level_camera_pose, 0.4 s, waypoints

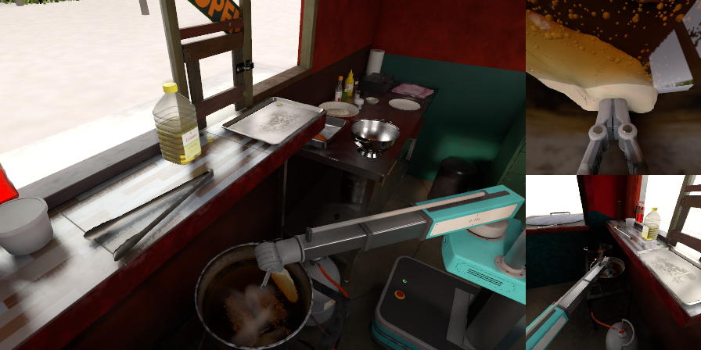R 59 880 674, 24 87 44, -90 3 44, 0. Camera 1628, 0 57 82, 100 0 0
R515720418524587544410503544000

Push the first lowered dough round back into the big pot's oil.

R515721418
